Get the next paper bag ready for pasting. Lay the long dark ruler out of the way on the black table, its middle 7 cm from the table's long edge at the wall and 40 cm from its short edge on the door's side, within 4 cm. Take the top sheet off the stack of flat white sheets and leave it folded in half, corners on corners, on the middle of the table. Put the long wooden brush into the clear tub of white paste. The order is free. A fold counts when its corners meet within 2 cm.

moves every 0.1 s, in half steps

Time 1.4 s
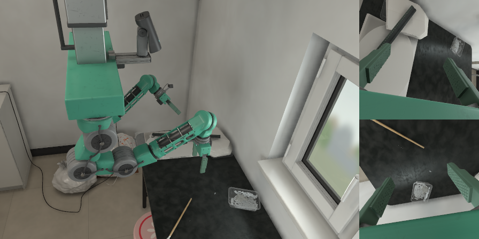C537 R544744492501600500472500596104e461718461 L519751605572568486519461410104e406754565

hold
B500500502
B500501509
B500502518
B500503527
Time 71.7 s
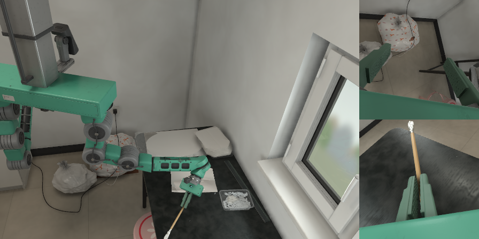C537 R529804468464555424410500543007e458759508 L325785640545568559589461477104e312787521

R500476500
hold
hold
hold
R514492512
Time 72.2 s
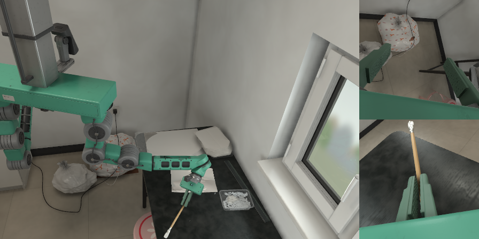C537 R529802468463554424410500543007e458757508 L325785640545568559589461477104e312787521

R531482526
R552470542
R564464553
R568468557501496499500
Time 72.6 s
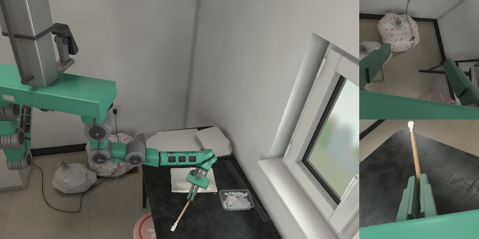C537 R538796476463554424410500544007e468751511 L325785640545568559589461477104e312787521

R565474554503492500500
R550486538504480502500e522492518
R536494522506468500500
R525500513506462500500
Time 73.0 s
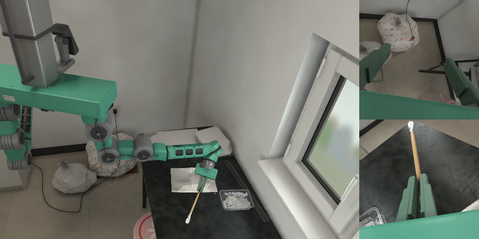C537 R550793484473556422405498531007e474749515 L326785641545567559589461477104e312787521

R523500511504462502500
R528498513505464503500
R530496516507462502500
R530498516506462500500
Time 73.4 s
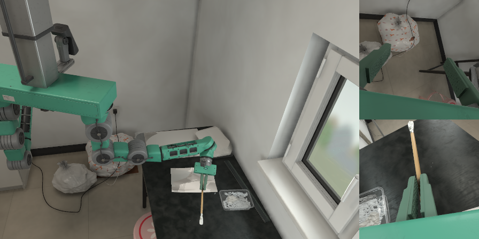C537 R555792487494559420400496505007e467755515 L326785640545567559589461477104e312787521

R529500517506462500500
R527500518504464502500
R529498520504464502500
R529500520507464502500
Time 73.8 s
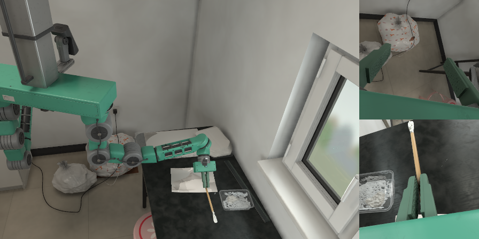C537 R561792491515562423403495478007e461759515 L325785640545568559589461477104e312787521

R529500520507462502500
R529500520507462502500
R527500521504464502500
R529500523506462500500
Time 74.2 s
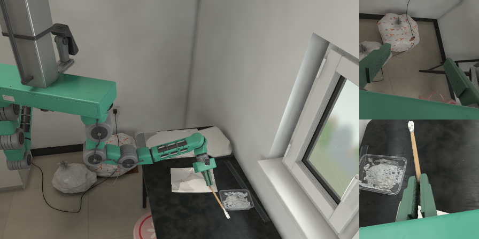C537 R567792495533566432412495453007e455762513 L325785640545568559589461477104e312787521

R530500524507462502500
R529500523507464502500
R527498524506464500500
R527498524506462500500
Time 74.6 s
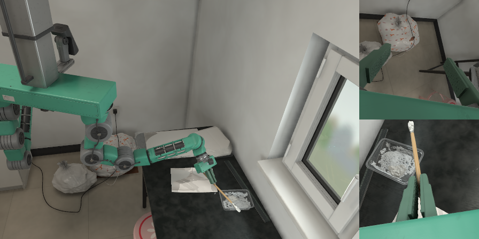C537 R573792501549569446428497431007e451764512 L325785640545568559589461477104e312787521

R526500525505462503500
R523502522505464503500
R523500522506468500500e490498492
R516500518504476499500e493496495
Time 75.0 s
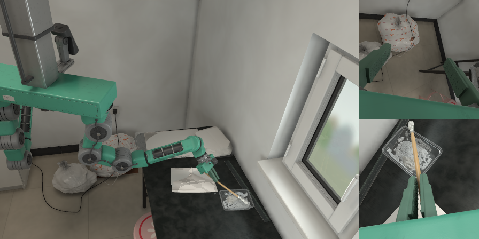C537 R578792506559571463448499415007e449764510 L325785640545568559589461477104e312787521

R511500512503484500500
R505502506501490501500
hold
R500498500
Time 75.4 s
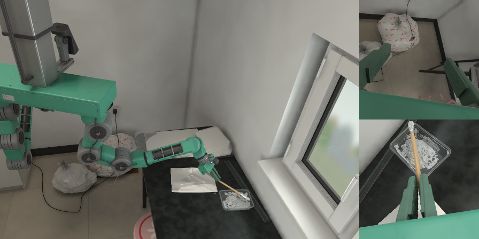C537 R579792507562572469455500411007e449764509 L325785640545568559589461477104e312787521

hold
hold
R500522500
R501544499
R503554497
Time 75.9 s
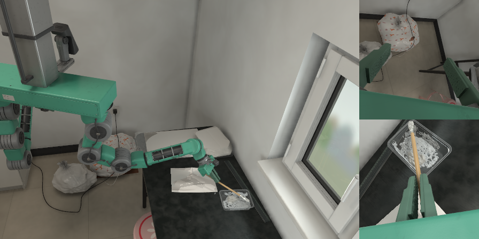C537 R579797507562572469455500411007e448765509 L325785640545568559589461477104e312787521

R504544499
R504538499
R504530499
R504526496
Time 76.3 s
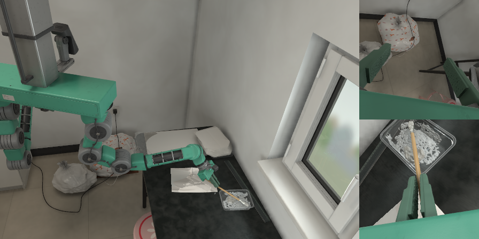C537 R580804507562572469455500411007e448767509 L325785640545568559589461477104e312787521

R504524496
R503516497
hold
hold
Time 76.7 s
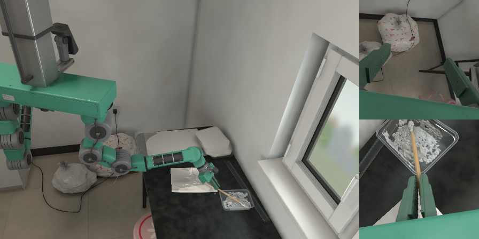C537 R581808506562572469455500411007e449767509 L325785640545568559589461477104e312787521

R499500501500500500514
hold
hold
hold
hold
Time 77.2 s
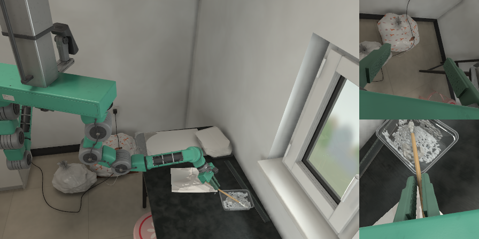C537 R581808506562572469455500411015e449767509 L325785640545568559589461477104e312787521

hold
R500500500500500500510
hold
R499498501500500500512
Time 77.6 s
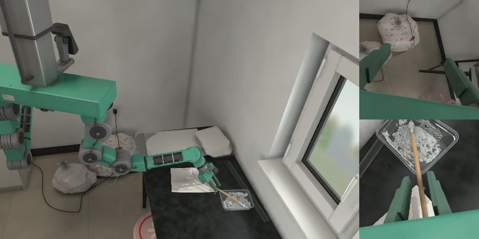C537 R581808506562572469455500411029e449767509 L325785640545568559589461477104e312787521

R497496500
R496492501
R496480501
R497464503500500500503
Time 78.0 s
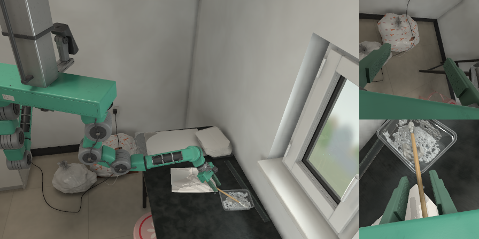C537 R580807507562572469455500411037e448767509 L325785640545568559589461477104e312787521

R496454504
R491450505500500500517
R481442509
R471432515500500500530
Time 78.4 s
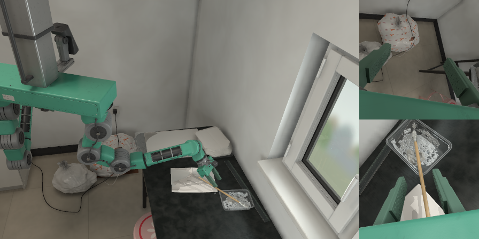C537 R579797507562572469455500411049e447766509 L325785640545568559589461477104e312787521

R466426519
R467426517500500500521
R472440514
R480458510e493484501 Le500502500
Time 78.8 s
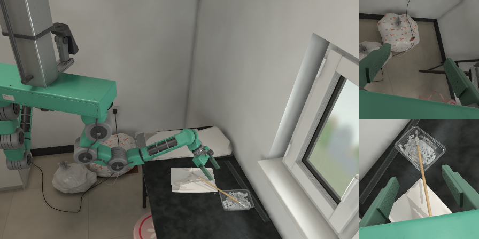C537 R571781511563572469455500410083e444763509 L325785640545568559589461477104e312787521

R488478505
hold
hold
hold
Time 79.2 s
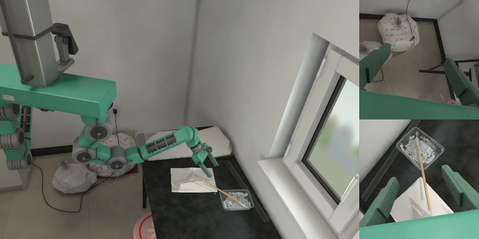C537 R570778512562572469455500411083e443762509 L325785640545568559589461477104e312787521

hold
hold
hold
hold
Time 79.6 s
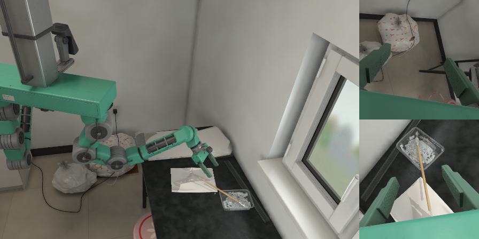C537 R570778512562572469455500411083e443762509 L325785640545568559589461477104e312787521

hold
hold
hold
hold
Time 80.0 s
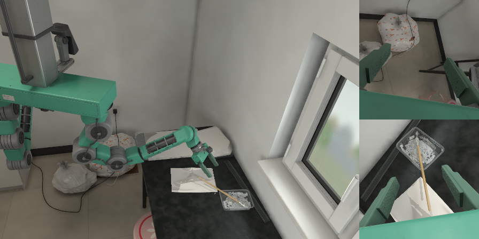C537 R570778512562572469455500411083e443762509 L325785640545568559589461477104e312787521

done
